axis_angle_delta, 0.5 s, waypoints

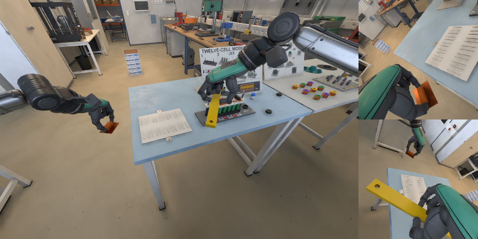R 495 -65 215, 0 0 -100, 23 97 1, 12, tips 17 28 107, 18 65 107, 6 45 63, -11 43 56, -22 42 51. L 462 319 119, 1 0 -100, -100 4 -1, 22, tips 16 -21 124, 15 -71 126, 6 -46 63, -10 -43 55, -22 -42 51. Base. Head 6 35. Camera 141 11 451, 74 8 -67, 10 -99 -1

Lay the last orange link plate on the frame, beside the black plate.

right position: 0.1 -0.1 -0.1; rotation: 0.74 0.68 0.01 0.2; gripper: 0.0; thumb: 0.2 0.6 -0.3; index: 0.1 -0.8 -0.4; middle: 0.0 0.0 0.0; ring: 0.0 -0.1 0.0; little: 0.0 0.0 0.0
left position: 0.1 -0.1 0.0; rotation: 0.76 0.65 0.03 0.1; gripper: 0.7; thumb: 0.1 -1.5 -0.3; index: 0.2 1.5 -0.3; middle: 0.0 0.0 0.0; ring: 0.0 0.1 0.0; little: 0.0 0.0 0.0
base: 5.1 -10.8 5.4
head: 0.0 -0.1
